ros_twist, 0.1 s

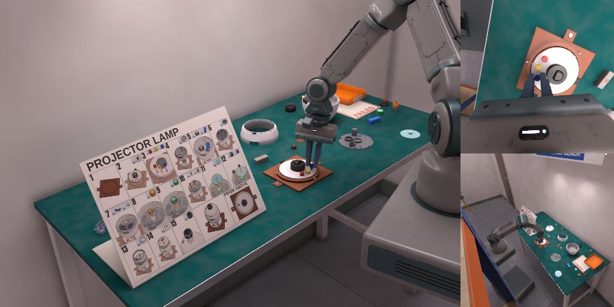R 478 -188 47, 1 17 -99, 98 20 5, 12. Base. Camera -89 977 790, 52 -70 -48, -82 -57 -5

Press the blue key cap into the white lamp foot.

twist: {linear: {x: -0.002, y: 0.006, z: -0.028}, angular: {x: 0.00, y: 0.00, z: 0.00}}
gripper: {position: 0.000}
cmd_vel: {linear: {x: 0.000, y: 0.000}, angular: {z: 0.00}}
